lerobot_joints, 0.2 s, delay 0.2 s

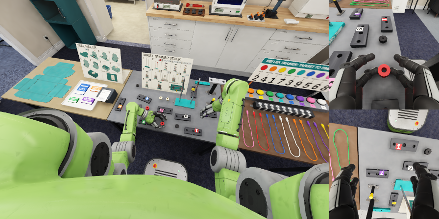R joints 5 -22 82 52 122 146 19, 476 -232 180, 0 0 -100, -14 99 0, 126, tips 18 -74 147, 18 74 147, -18 74 147, -18 -74 147. L joints 15 -15 42 52 93 -120 22, 421 88 28, -2 -82 -57, -100 3 0, 42, tips 18 29 146, 18 -29 147, -18 -19 146, -18 20 146. Torso joints 736. Base. Camera 98 13 806, 49 10 -86, 19 -98 0
{"right_j1.pos": 5.0, "right_j2.pos": -22.5, "right_j3.pos": 82.4, "right_j4.pos": 51.8, "right_j5.pos": 121.7, "right_j6.pos": 145.6, "right_j7.pos": 18.7, "right_grip.pos": 100, "right_thumb_x.pos": 18.4, "right_thumb_y.pos": -73.8, "right_thumb_z.pos": 146.7, "right_index_x.pos": 18.4, "right_index_y.pos": 73.7, "right_index_z.pos": 146.7, "right_middle_x.pos": -18.4, "right_middle_y.pos": 73.7, "right_middle_z.pos": 146.7, "right_ring_x.pos": -18.4, "right_ring_y.pos": -73.7, "right_ring_z.pos": 146.7, "left_j1.pos": 15.5, "left_j2.pos": -14.9, "left_j3.pos": 42.2, "left_j4.pos": 51.8, "left_j5.pos": 93.1, "left_j6.pos": -120.1, "left_j7.pos": 21.9, "left_grip.pos": 33, "left_thumb_x.pos": 18.4, "left_thumb_y.pos": 29.0, "left_thumb_z.pos": 146.3, "left_index_x.pos": 18.4, "left_index_y.pos": -28.9, "left_index_z.pos": 146.7, "left_middle_x.pos": -18.4, "left_middle_y.pos": -19.1, "left_middle_z.pos": 146.0, "left_ring_x.pos": -18.4, "left_ring_y.pos": 19.8, "left_ring_z.pos": 146.3, "t1.pos": 736.2, "forward.pos": 0.0, "left.pos": 0.0, "turn_left.pos": 0.0}

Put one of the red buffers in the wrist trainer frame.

{"right_j1.pos": 5.1, "right_j2.pos": -22.6, "right_j3.pos": 82.4, "right_j4.pos": 51.8, "right_j5.pos": 121.7, "right_j6.pos": 145.6, "right_j7.pos": 18.7, "right_grip.pos": 100, "right_thumb_x.pos": 18.4, "right_thumb_y.pos": -73.8, "right_thumb_z.pos": 146.7, "right_index_x.pos": 18.4, "right_index_y.pos": 73.6, "right_index_z.pos": 146.7, "right_middle_x.pos": -18.4, "right_middle_y.pos": 73.6, "right_middle_z.pos": 146.7, "right_ring_x.pos": -18.4, "right_ring_y.pos": -73.6, "right_ring_z.pos": 146.7, "left_j1.pos": 15.4, "left_j2.pos": -19.3, "left_j3.pos": 48.4, "left_j4.pos": 54.8, "left_j5.pos": 96.1, "left_j6.pos": -124.0, "left_j7.pos": 28.5, "left_grip.pos": 33, "left_thumb_x.pos": 18.4, "left_thumb_y.pos": 29.2, "left_thumb_z.pos": 146.4, "left_index_x.pos": 18.4, "left_index_y.pos": -28.9, "left_index_z.pos": 147.0, "left_middle_x.pos": -18.4, "left_middle_y.pos": -4.1, "left_middle_z.pos": 140.5, "left_ring_x.pos": -18.4, "left_ring_y.pos": 4.4, "left_ring_z.pos": 140.6, "t1.pos": 736.2, "forward.pos": 0.0, "left.pos": 0.0, "turn_left.pos": 0.0}
